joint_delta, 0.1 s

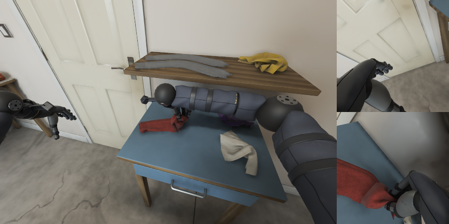R joints 93 13 -93 86 -130 100 -100, 614 -61 909, 1 -28 -96, 96 -27 9, 3, tips 16 32 125, 21 50 126, 4 50 127, -12 47 122, -28 49 109. L joints 31 58 -4 98 56 -85 9, 551 454 903, 0 0 -100, -100 0 0, 96, tips 15 12 123, 21 -106 124, 4 -106 126, -13 -107 122, -28 -102 104. Torso joints 584. Base. Head 0 38. Camera 136 -1 1309, 79 0 -62, 0 -100 0

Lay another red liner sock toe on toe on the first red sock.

R500464488460496483469497t500516495i499490497m501495497r500500500l501500500 Lt500500500i500500500m500500500r500500500l500498499 B500500500 E500500
